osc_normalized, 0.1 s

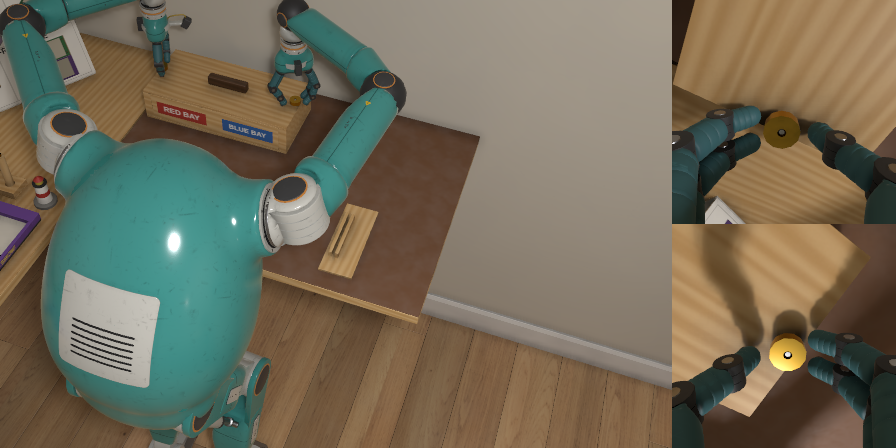R 568 -44 107, 0 -1 -100, 59 -81 1, 35, tips 0 -27 145, 12 26 146, -12 26 146. L 566 303 106, 0 0 -100, -91 -42 0, 35, tips 0 27 145, 12 -25 146, -12 -25 146. Base. Camera -805 -577 1349, 63 19 -75, 33 -94 4

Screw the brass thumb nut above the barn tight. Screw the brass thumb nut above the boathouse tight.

[0.002, -0.004, 0.001, -0.006, 0.007, 0.355, 0.44, 0.000, 0.000, 0.000, 0.000, 0.000, 0.000, 0.000, 0.000, 0.000, 0.003, 0.000, 0.001, 0.000, 0.000, 0.348, 0.44, 0.000, 0.000, 0.000, 0.000, 0.000, 0.000, 0.000, 0.000, 0.000, 0.000, 0.000, 0.000]
